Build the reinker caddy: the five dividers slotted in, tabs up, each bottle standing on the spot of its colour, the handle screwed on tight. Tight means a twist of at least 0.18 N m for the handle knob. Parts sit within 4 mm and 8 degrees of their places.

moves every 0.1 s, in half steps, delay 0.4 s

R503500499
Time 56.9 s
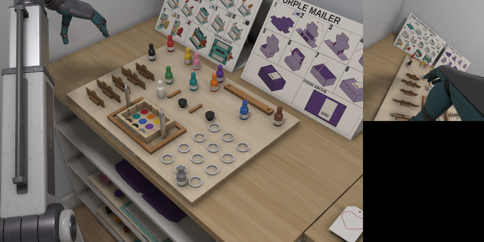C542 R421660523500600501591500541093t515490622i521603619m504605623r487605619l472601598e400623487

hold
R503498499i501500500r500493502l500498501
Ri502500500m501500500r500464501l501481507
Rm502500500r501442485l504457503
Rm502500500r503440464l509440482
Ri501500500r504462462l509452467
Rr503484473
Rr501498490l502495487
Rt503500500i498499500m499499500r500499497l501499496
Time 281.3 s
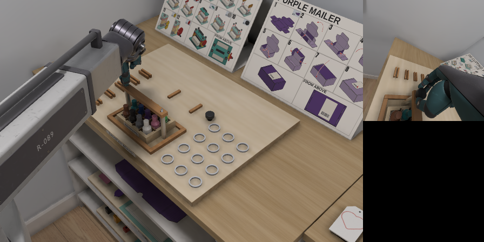C542 R451681496499600501490499600019t515531621i525565623m506565622r492529565l483531557e450629444

R503500499500612500500
R504500500500612500500
R504500500497610501500
R504500500497608501500
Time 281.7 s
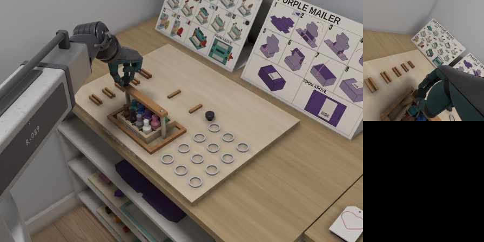C542 R450681496499600502563499578019t515531621i524565623m506565622r492529564l483531556e432629446

R503500499499608502500t503526489i498484495m499488495
R503500499499610502500
R503500499497608503500t503525490i497485496m499489496
R504500500497592503500i497486496
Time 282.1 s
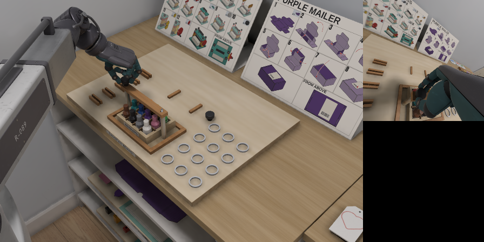C542 R450681496500600503600500508019t515530621i524565623m507564622r492529564l483531556e422629463

R503500497499574504500m500490496
R503500497499542502500t503524490i498487496
R503500497497516501500t503523490m500491496
Rt504523491i498488497
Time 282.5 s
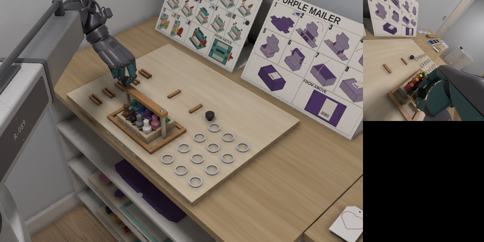C542 R450681496501600504577502436019t515530622i525564623m506564622r492529564l483531556e425629483

hold
Rt503520493i498490498m500493498
R503500499499494502500t501507498i499497499m500498499r500500499
R503500499499488502500t500499500i500500499m500501500r500500501
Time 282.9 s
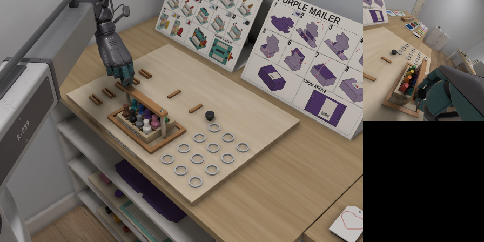C542 R451680496501600503550502413019t515529622i524563622m506564622r492529564l483531556e431629491

R503500499500474500500i500501500r499500500
R503500499500456500500m500501500r500500499
R503500499501430498500t499500500i500501500m500501500r500500499
R503500499501406498500t499498500i500503500m500503500
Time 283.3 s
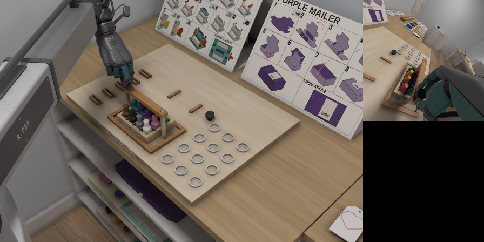C542 R451680496501600502551501414020t515529622i524564623m506564622r492529564l483531556e431629491

R501498498501394498500t499494499i500506500m500506500r500500503l500500503
R503498499501392498500l499500508
R503500497501392498500t500498500r499502509l499500506
R503500497501392496500l500501509
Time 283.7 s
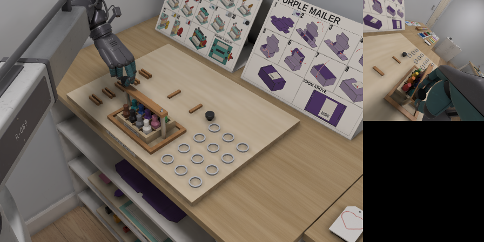C542 R451681496500600502575501434024t515527622i524565623m506565622r492529565l483531556e426629485

R501498498501392496500i499501500m500501501r499501504
R501498498503392499500t501501500r500501503l500501503
R503498499503392499500r500501503l500501502
R504498500503390499500r500501503l500501502
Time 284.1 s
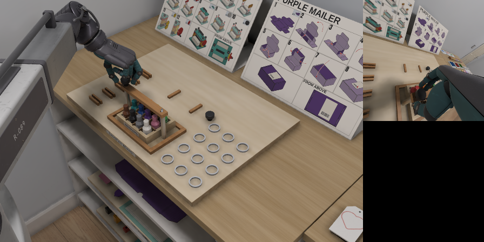C542 R451681496500600502600500505034t514522621i524571623m506571622r492529569l482530562e422629464

R504498500503392499500l500501502
R506498500502394501500l500501503
R504498500502394501500
R504496501502392501500
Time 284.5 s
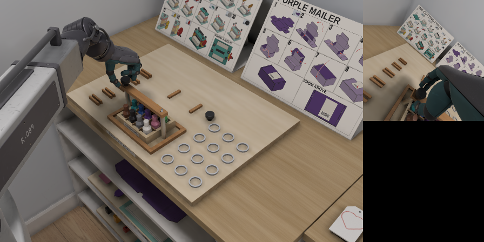C542 R450681496500600501568499574034t515523622i523572623m506572623r492531576l482531567e430629447

R504496501502392501500
R504498501500392500500
R502498501500390500500
R504498501500390500500
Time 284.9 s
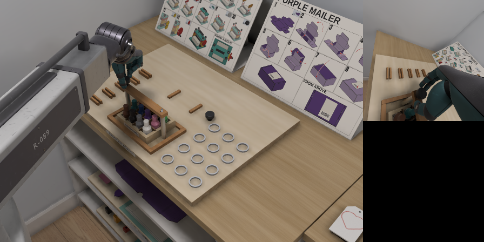C542 R450681495501600501497499600034t515523622i523572623m506572623r492531578l482532570e447629443

R504498501499390502500
R503498499497394501500
R503498499498392499500
R502498501498394499500
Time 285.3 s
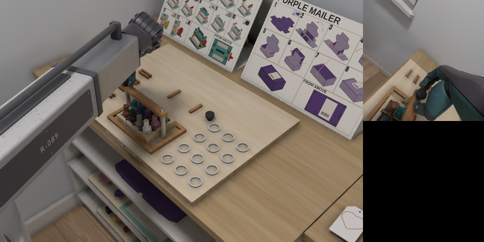C542 R450681495502600502428500569034t515523622i523572623m506572623r492532578l482532570e463629454

R502498501498408499500
R502498501496428499500
R503496499498458499500
hold
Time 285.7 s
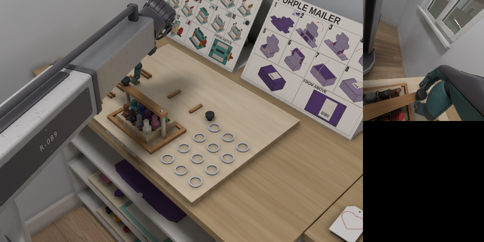C542 R451681495501600503400501497034t515523622i523572623m506572623r492532578l482532570e469629475

R503498499
hold
hold
hold
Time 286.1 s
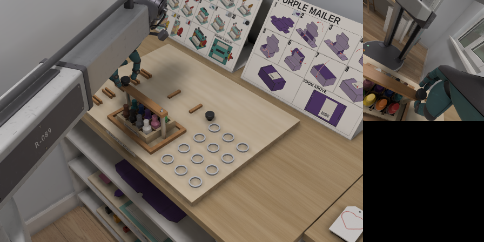C542 R451681496501600503415502448034t515523622i523572623m506572623r492532578l482532570e465629488

Rt500503500i500497500m500496500
Rt500505500i500496500m500494500
Ri500496500m500494500
Rt500504500i500496500m500494500
R503500499500498500500t500504500i500496500
Rt500499500i500496500m500499499
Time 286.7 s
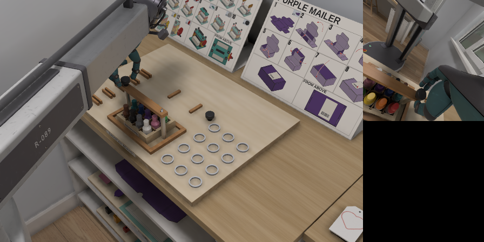C542 R451680496501600503415502447033t515523622i523571623m506571623r492532578l482532570e465629488

Rt501511497i500495499m500493497r500499498l501500499
Rt502524491i499490497m499486494r500499496l501499496
Rt503527489i498488497m499485494
Rt503527489i498487497m499484494r500499496l502499496
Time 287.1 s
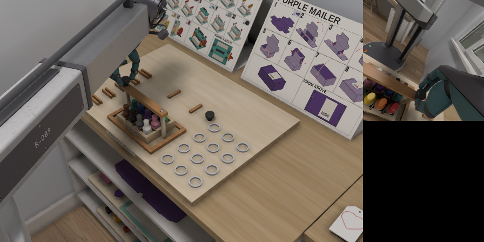C542 R451680496501600503415502447023t515528622i523566623m506566624r492532578l482532570e465629488

R503498499499510502500r500499496l502500496
R503500499499524502500t503526489m500485494r500499496l501500496
R503502499500550500500t503523491i498489497m500487495r500499496l501499496
R501502498500580500500t503521492i498490497r500499496l500499496
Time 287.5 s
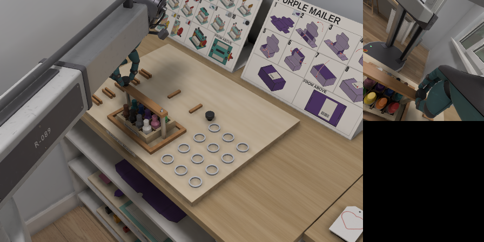C542 R451681496501600502415502447020t515530621i524564623m506564623r492531576l482532567e465629488

R503500499501602503500m500487495r500499496l500500496
R503500499503608503500r500499496
R503500499501608503500t502521492r500499496l500500498
R503500499501610503500
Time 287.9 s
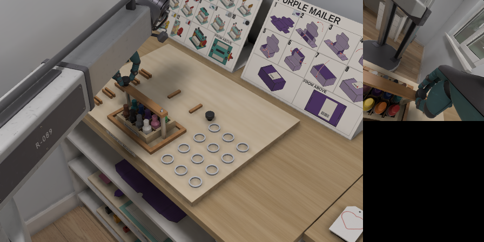C542 R451680496501600502407501463019t515530622i524564623m506564623r492530572l484531562e467629484

R503500497501612503500r500500497
R503500497502610501500
R503500497502610501500
R501500496504610501500
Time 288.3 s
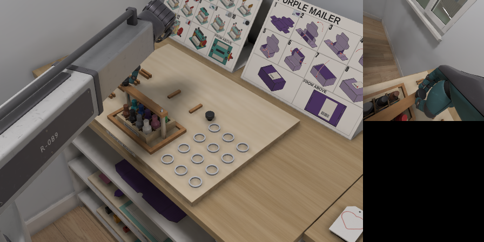C542 R451681496501600501407500536020t516530622i523565623m506564623r492528567l483531558e468629465

R501500496502610501500
R501500498502610501500t502522491i499488497m499486494r500501498
R501500498502608501500
R501500498502608501500
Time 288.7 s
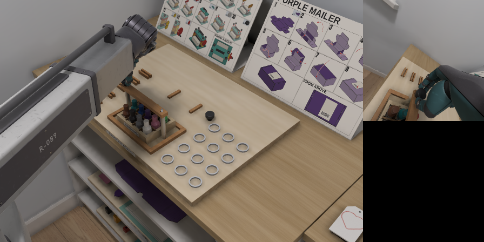C542 R451681496500600501461499592020t515530621i523565623m506564623r492528565l483531557e456629447

R503500499500612500500
R503500499500610500500
R503500499500610500500
R503500499500610500500
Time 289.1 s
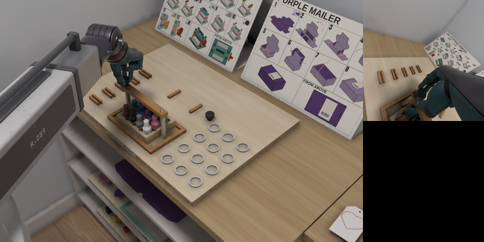C542 R450681496499600502537499593019t515531621i524565623m506565623r492529565l483531557e438629443

R504500500499610502500
R504500500499610502500
R503500499499610502500t501524491i497488497m500486494
R503500499499610504500
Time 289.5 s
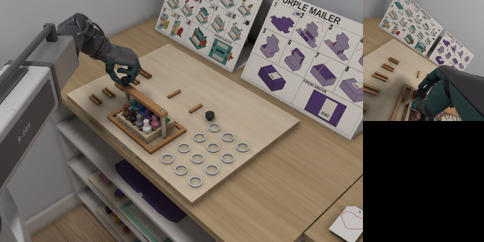C542 R450681496499600503593499538019t516530621i524565623m506564623r492529564l483531557e424629455

R503500499499600504500
R503500499497584503500
R503500499497556503500t502523491i499490497m499488495
R503500499499526502500
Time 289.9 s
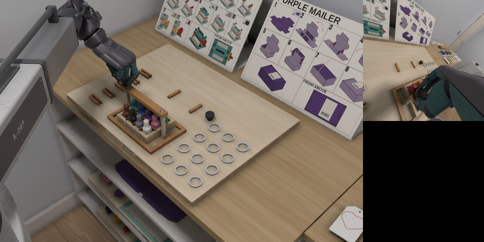C542 R451681496501600504591501460019t516530621i524564623m506563623r492529564l483531557e422629476

Rt503521492i499491498
Rt502515495i499495499m500492497r499500498
Rt502519493i498493498m500490496
R503500499500498500500t501510497i499496499m500495498r500500499
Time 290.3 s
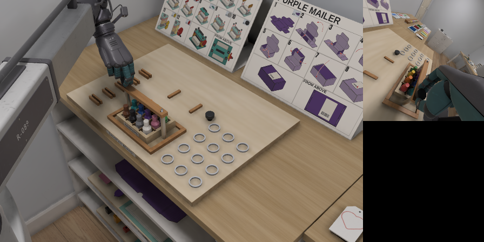C542 R451681496501600502553502415019t514529622i523564623m506563623r492529564l483531557e430629491

R503500499500494500500t499500500i500499500m499500500r501500500
R503498499500482500500i501500500
R503500499500466500500t500499500i500501500m500501500
R503500499500444500500
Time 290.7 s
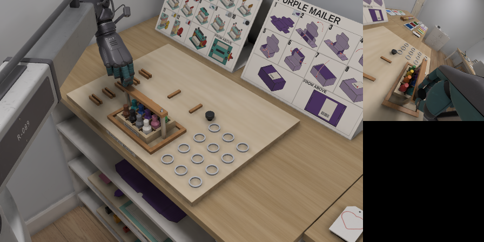C542 R451681496501600502550502413020t515529622i524564623m506564623r492529564l483531557e431629491

R503500499501416498500t500499500i500501500m501502500r499500500
R503500499501398498500t500496500i500505500m500505500r499500501l500500501
R501498496500392496500t500495499i500506500m500508499r499501505l500499505
R501498498501392496500t500497500m500506500r499501505l500501508
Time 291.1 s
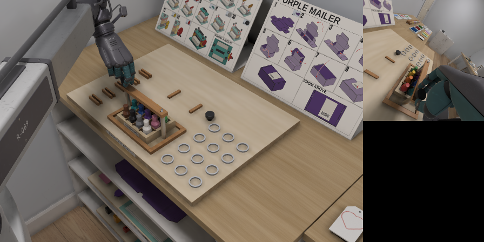C542 R451681496500600502561502421023t515527622i524565623m505565623r493529565l483531557e429629489

R503498499501394498500m500502500l500501506
R503498499501394498500r500501503l500502508
R503498499503392499500r500501503
R503498497503392499500r500501503l500501506
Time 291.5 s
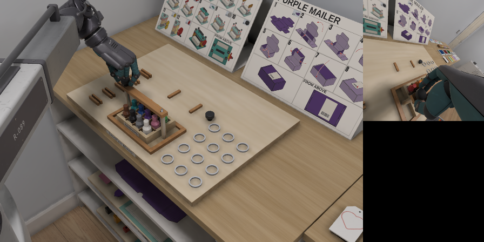C542 R451681496500600502597500476031t515524622i524570623m506570623r492529566l483530558e422629472

R503498497503392499500r499501503l500501502
R504498500503394499500r499501503l500501502
R504498500503392499500r500500502l500501502
R504498500502394501500
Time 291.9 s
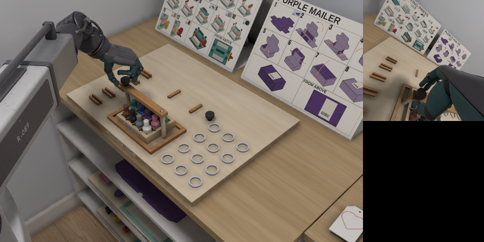C542 R450681496500600501586499551034t515522622i524572623m506572623r492530573l482531567e426629453

R504498500502392501500l501500501
R504498501502392501500
R504498501502390501500
R504496501499392502500
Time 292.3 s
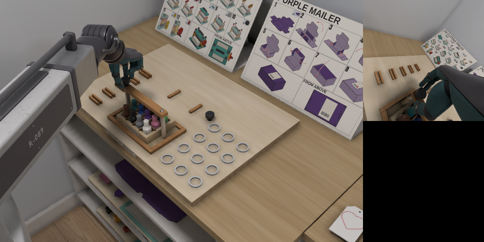C542 R450681495501600501525499597034t515523622i524572623m506572623r491532577l481532570e440629443

R504496501499392502500
R504498501500392500500
R502498501498392499500
R502498501498392499500
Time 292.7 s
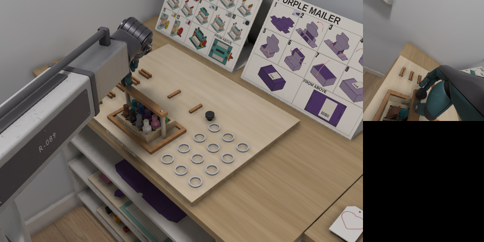C542 R450681495502600502450499586034t515523622i524572623m506572623r492531578l482532570e458630449

R503498499496390499500
R504498500496402499500
R502498501496416500500
R502498501497442501500
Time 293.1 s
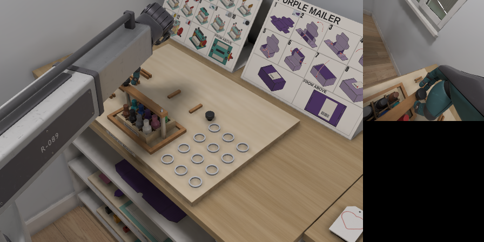C542 R451681496502600503404501527034t515523622i524572623m506572623r492531578l482532570e468629466

R503498499497472501500
hold
R503498499
hold
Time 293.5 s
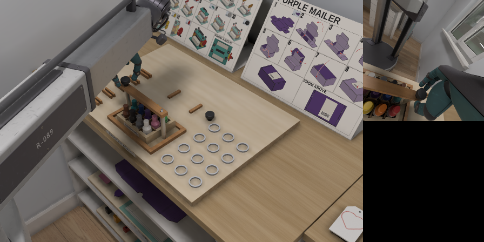C542 R451681496501600503409502458034t515523622i524572623m506572623r492531578l482532570e466629485

hold
Rt500502500i500499500m500498500
Rt500505500i500496500m500495500
Rt500505500m500495500
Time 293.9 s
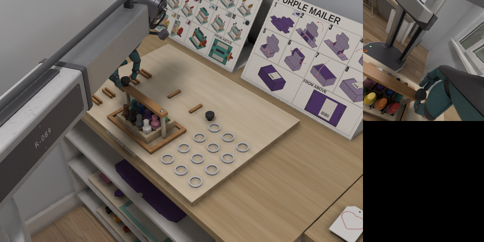C542 R451681496500600502415501447034t515523622i524572623m506572623r492531578l482532570e465629488

Rt500505500i500496500m500495500
Rt500504500i500496500m500495500
Rt500499500i500496500
Rt500505499i499499500m500497499
Rt502519493i499493498m500491496r500499497l501500498
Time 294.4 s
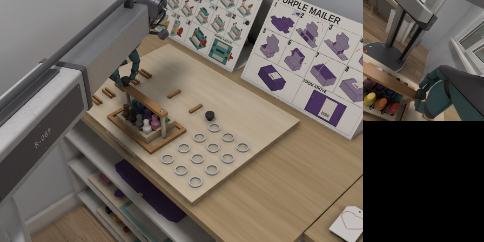C542 R451681496500600502415501447026t515527622i524568623m506567623r492531578l482532570e465629488

Rt504531487i498487496m499485493r500499496l502499496
Rt504532484i498485495m499484492r500499496
R503498499500502500500t503527489i498488497m500486494r500499496l502499496
R501500498500516500500m500486494r500499496l501499496
R501500498502534501500r500499496l501499496
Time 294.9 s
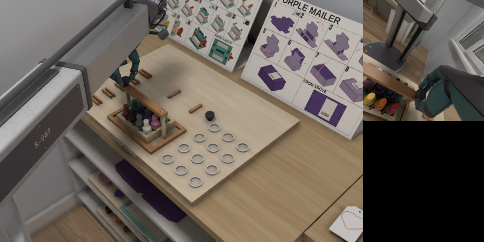C542 R451681496500600502415501447021t515529622i523565623m506565623r492531577l482532570e465629488

R503500499502566501500t503524490i498489497m499487495r500499496l501499496
R503500499501594503500t503525490r500499496l501500497
R503500499501606503500t503526489i498488497m500486494r500499496l501500497
R503500499501610503500i499487497m500485494r500499496
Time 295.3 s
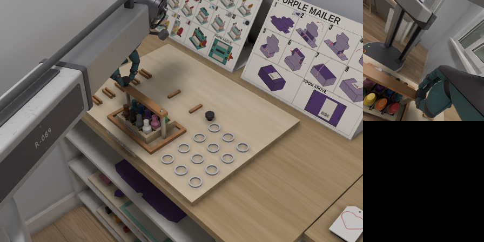C542 R451681496500600502413501451019t515530622i524564623m506564623r492530573l483531564e465629488

R503500499501610503500t503525489m500486494r500500496l500501498
R503500499501610503500t503524490i498488496
R501500498502610501500t503522491i498490497m500487495r499500497l500501499
R501500498502610501500t503520492i498491497m499488495r499500497
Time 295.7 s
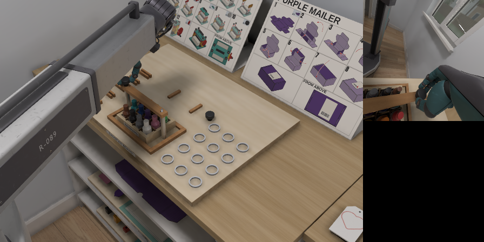C542 R451681496501600502400501508019t515530622i523565623m506564623r492529569l484530560e469629473

R503500499502610501500t503521492i498490498
R503500497502608501500t503523491i498489497m499487494
R503500499503610499500t503526489i498486496m500485493
R501500498503610499500
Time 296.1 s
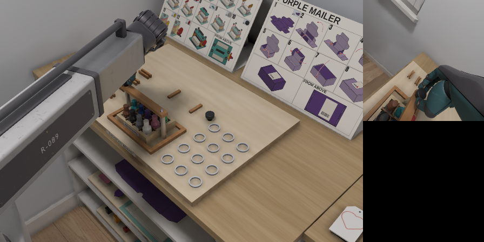C542 R451681496500600501436499577019t515530622i524565623m506565623r492529565l483531557e462629453

R501500498502608501500
R503500499500610500500m499484493
R503500499498610499500
R503500499498610499500t503527488i498485496
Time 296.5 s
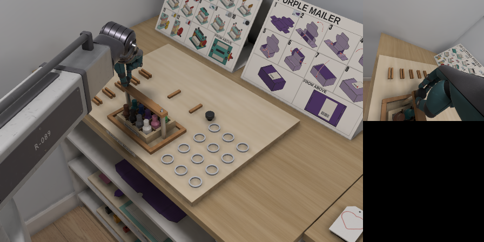C542 R451681496499600501511499599019t516531621i524565623m506565623r492528564l483531557e445629443

R504500500500612500500
R504500500500612500500
R504500500499610502500
R503500499499608504500t502526488i497487496m501487494
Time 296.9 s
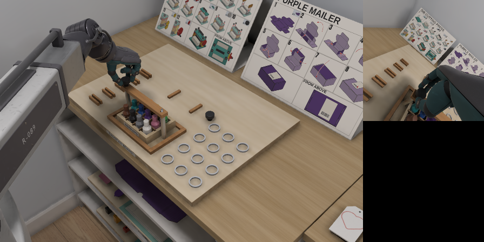C542 R450681496499600502578499563019t516531621i524565623m505564623r492528564l483531557e428629449

R503500499499610504500t501525490m501487495
R503500499497608503500t501524490i497488497m500488495
R503500499497592503500
R503500499499574504500t502523490i498490497m499489495
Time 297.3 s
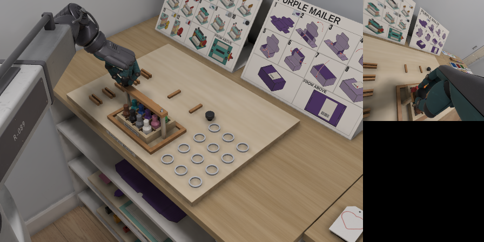C542 R450681496500600504599500487018t516530622i525564623m505563622r492528564l483531557e421629468

R503500497499542502500t502522491
Rt502521492i499491497m500490496
Rt502524491i498490498m501489496
Rt503528488i498488497m500487495
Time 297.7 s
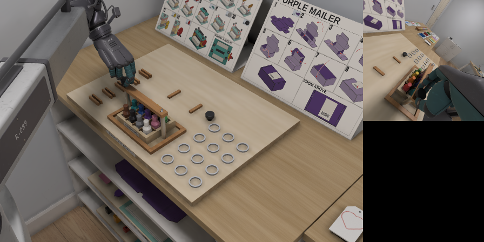C542 R450681496501600503564502423019t515530622i524564623m506564623r492528564l483531557e427629488

Rt502523492i498490498m500490496
R503500499499496502500t501508498i500497499m500496499r500500499
R503500499499490502500t500499500i500501500m500501500r499500500
R503500499500474500500r499500500
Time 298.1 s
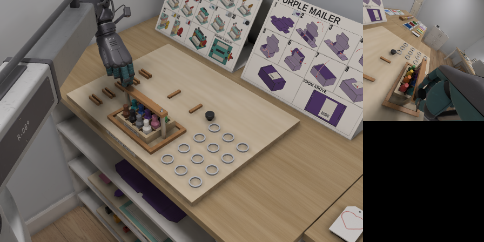C542 R450681496501600503548502413019t515529622i524564622m506563622r492528564l483531557e431629491

R503500499500456500500i500501500m500501500r500500499
R503500499500428500500t499500500i500501500m500501500r500500499
R503500499501406498500t499498500i500503500m500503500
R503498497501394498500t500494499i500506500m500507499r500500503l500500503
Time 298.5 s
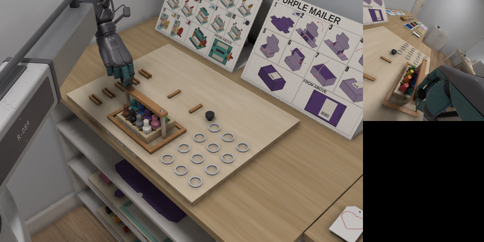C542 R450681496501600502551501414021t515528622i524565623m506564623r492528564l483531557e431629491

R501498498501390498500i500506500m500506500r500501506l500500505
R503500499501390496500t500497500l500501510
R503500499501392496500t500500501i500501500r500503506l500500506
R503498499501392498500r500502505l500500503
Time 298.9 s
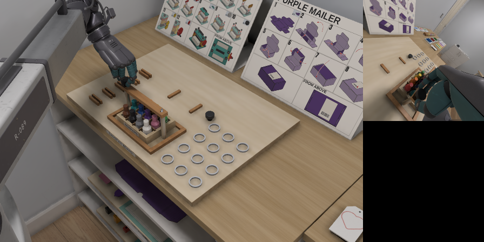C542 R451681496500600502585501447025t515526622i524566623m506566623r492528565l483531557e424629481

R501498498503392499500m501500500l500500504
R503498499503390499500t500501500r499500504l500502506
R503498499503392499500
R504498500503392499500l500501502
